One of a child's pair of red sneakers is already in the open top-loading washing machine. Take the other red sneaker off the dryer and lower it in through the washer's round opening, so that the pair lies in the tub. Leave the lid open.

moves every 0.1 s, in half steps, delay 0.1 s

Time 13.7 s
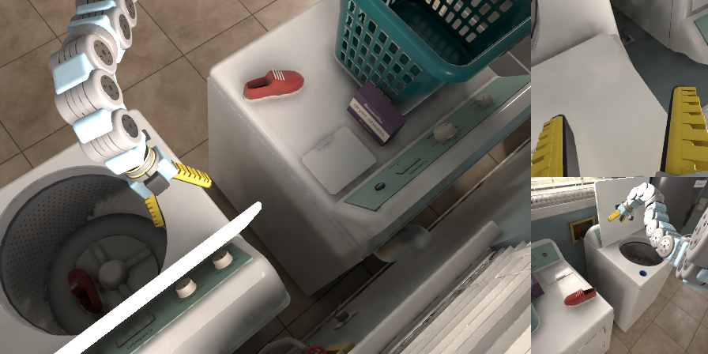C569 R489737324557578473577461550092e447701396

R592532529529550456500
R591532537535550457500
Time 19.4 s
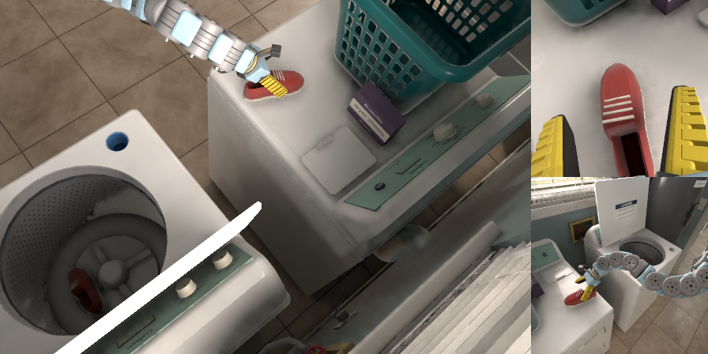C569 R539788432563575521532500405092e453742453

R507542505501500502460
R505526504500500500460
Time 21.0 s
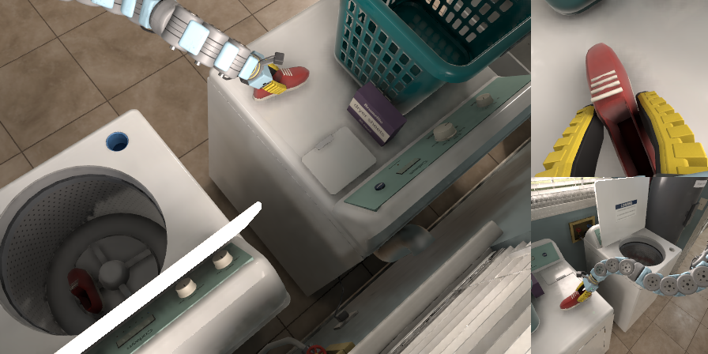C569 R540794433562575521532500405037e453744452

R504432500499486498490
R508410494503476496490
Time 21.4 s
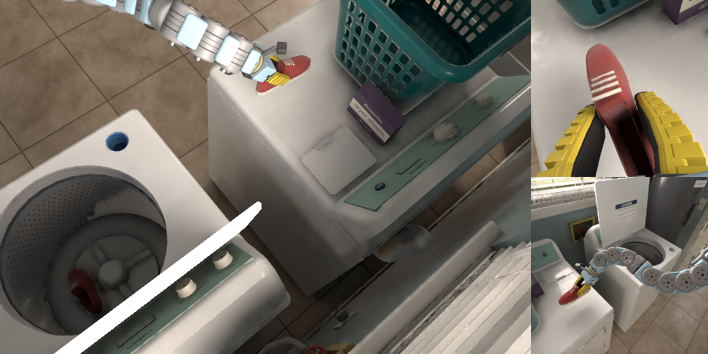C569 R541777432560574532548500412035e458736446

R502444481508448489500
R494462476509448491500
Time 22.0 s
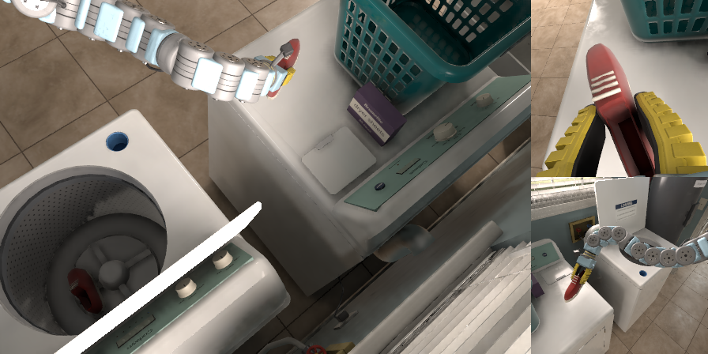C569 R538769427538565566586500450034e462728409

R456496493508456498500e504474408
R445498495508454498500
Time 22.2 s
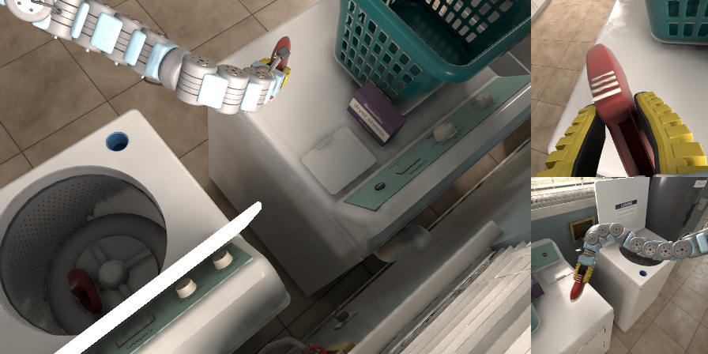C569 R535769426531564571592500460034e462728405

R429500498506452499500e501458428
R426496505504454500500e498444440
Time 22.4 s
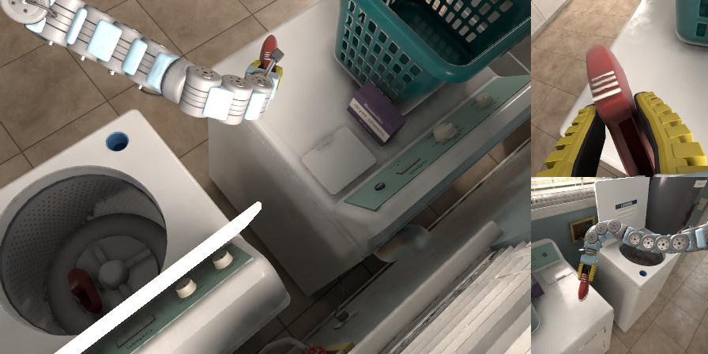C569 R526769426515561578598500481034e463722392

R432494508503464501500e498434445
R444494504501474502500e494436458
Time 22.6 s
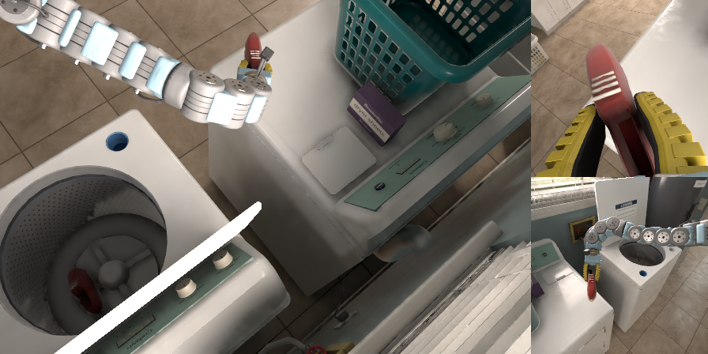C569 R519768427504560580600500495034e462715387

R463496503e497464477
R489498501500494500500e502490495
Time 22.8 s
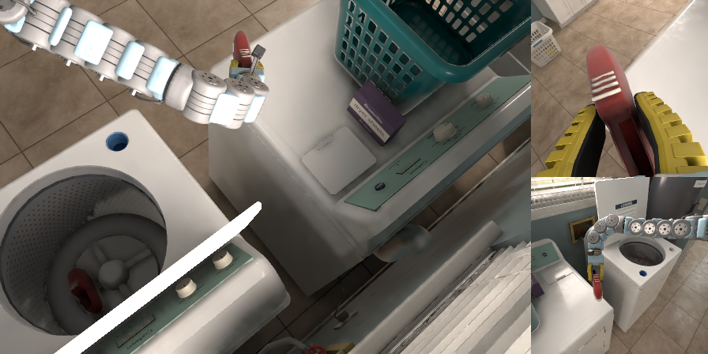C569 R514768427499561580600500501034e462711384

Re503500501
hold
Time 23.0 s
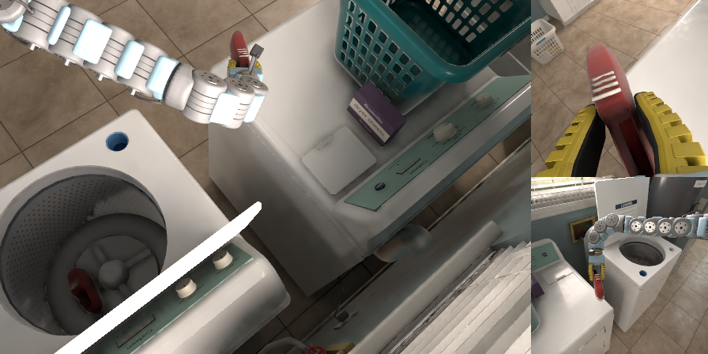C569 R514768427498561580600500502034e462711384

R500498500 B500500499
B497497491
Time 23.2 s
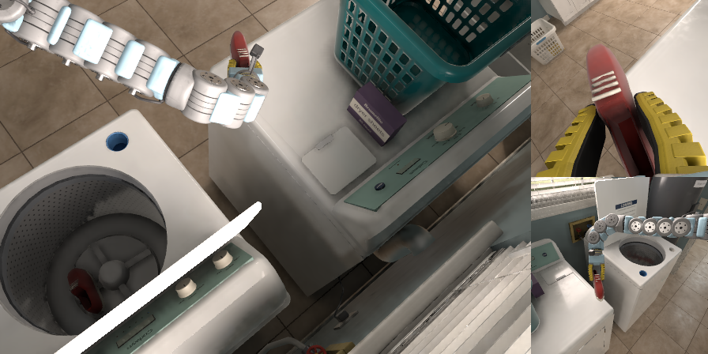C569 R514768427498561579600500502034e462711384

B492490478
B487483464
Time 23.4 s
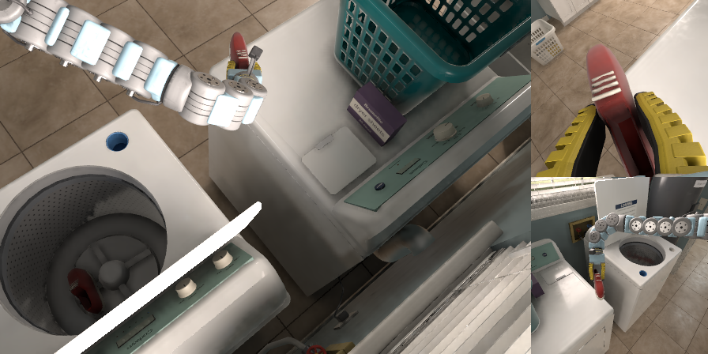C569 R512768421501561579600500499034e458711380

B483477452
B480471442
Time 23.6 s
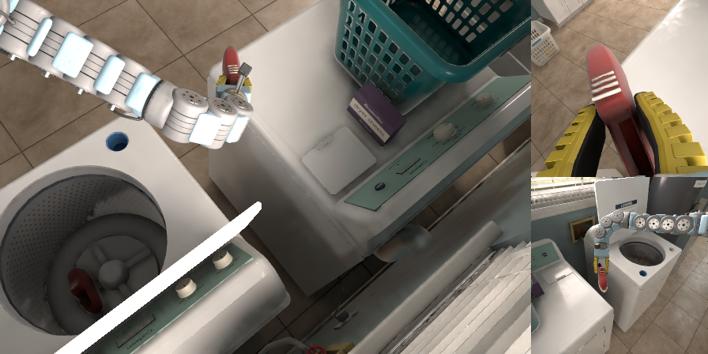C569 R506768410505561579600500494034e454711375

B478466434
B478463429
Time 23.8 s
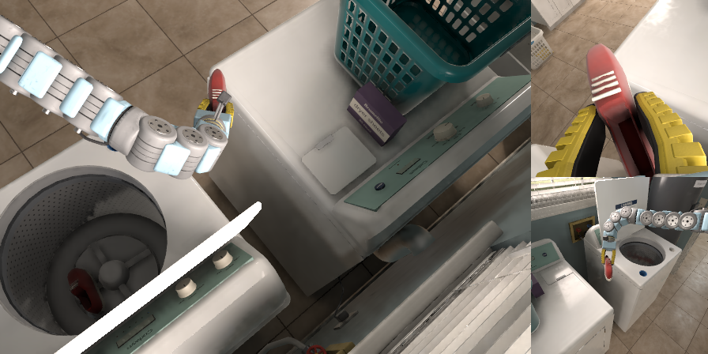C569 R492768385514561578598500482034e432711354

B480461427
B483461429
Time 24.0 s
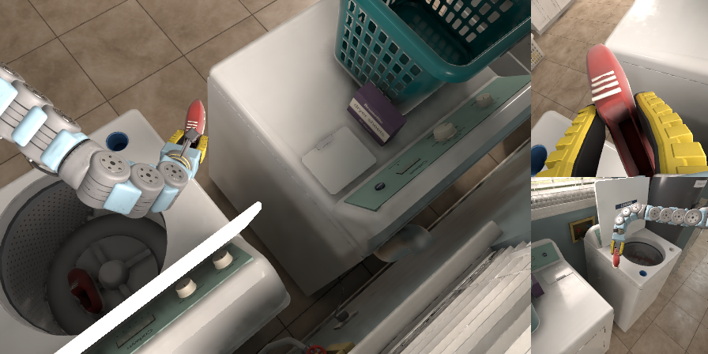C569 R476768363523561576596500471034e413711338

B486462433
B490466440
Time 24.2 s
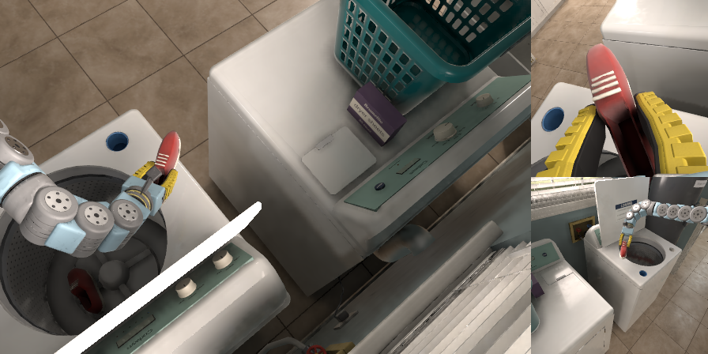C569 R460768342531561573592500461034e394711325

B493472450
B495479462
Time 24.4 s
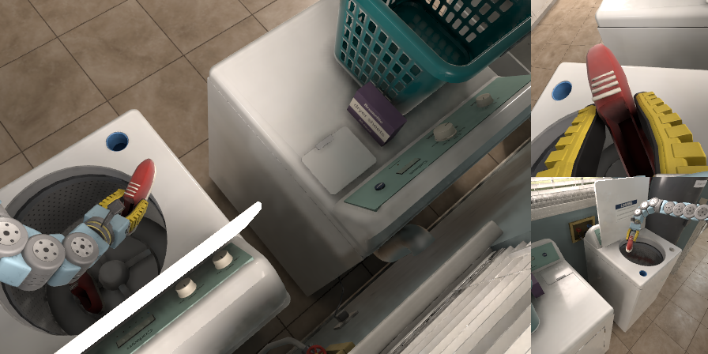C569 R449768330536561571589500455034e386711319

B498486476
B500494490
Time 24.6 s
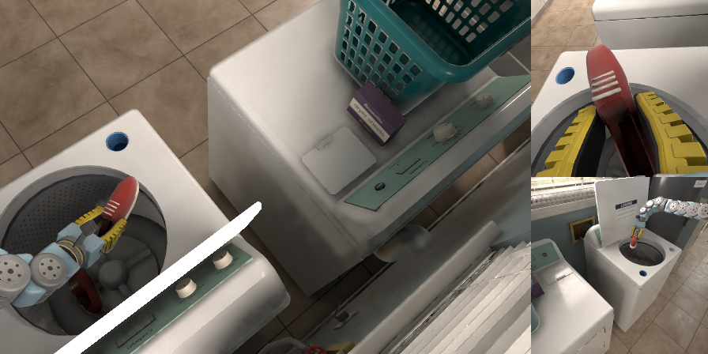C569 R439768320540561569587500450034e372711311

hold
hold
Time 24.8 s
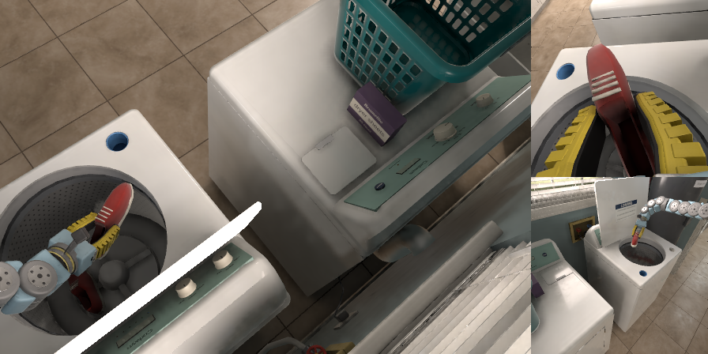C569 R439768320540560569586500450034e372711310

hold
hold
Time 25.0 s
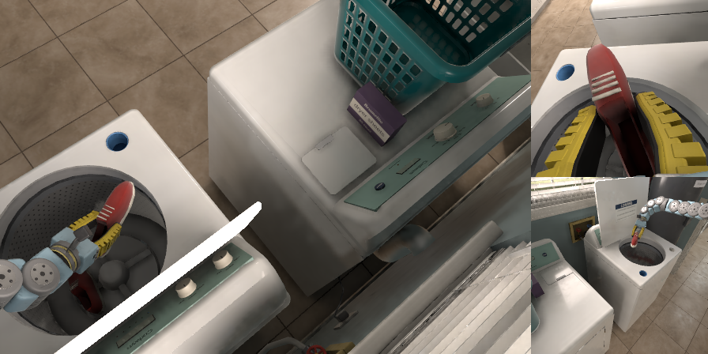C569 R439768320540561569587500450034e372711311

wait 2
R500504500
R500516500e500516500
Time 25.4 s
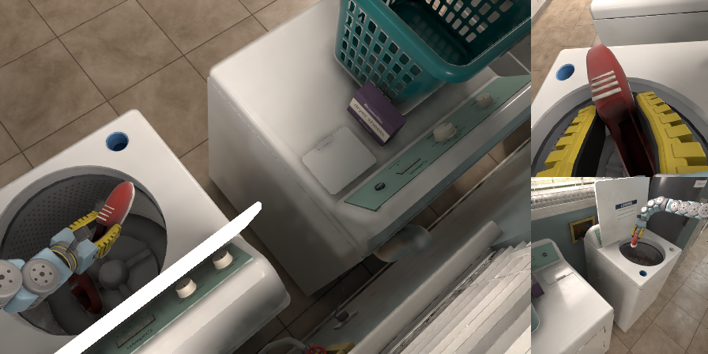C569 R439768320540561569587500450034e372711310

R500528500e500530500
R500538500e500538500
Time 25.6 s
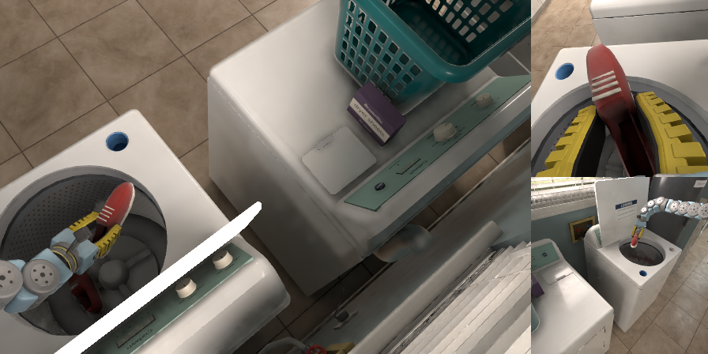C569 R439771320540561569586500450034e372714310

R500544500e501544498
R500544500e502544501
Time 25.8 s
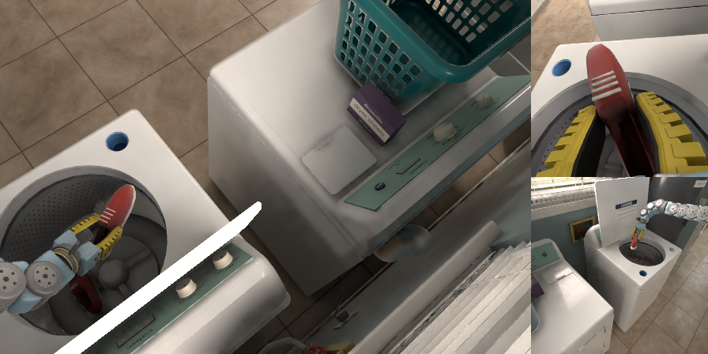C569 R439776320540561569586500450034e372719310

R502534501e500534500
R501534498e499534497
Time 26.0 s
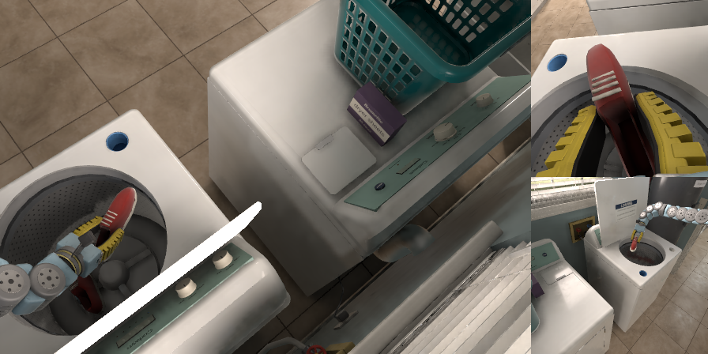C569 R439780320540560569587500450034e372721311

R499540497e500540500
R500534500e499538502
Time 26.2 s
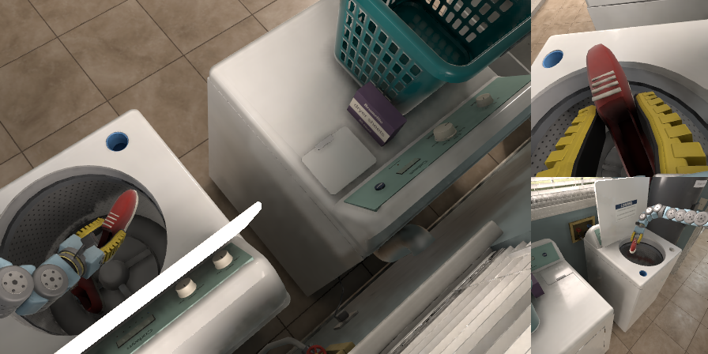C569 R439785320540561569586500450034e372727310

R500534500e499536502
R498532499e498532499
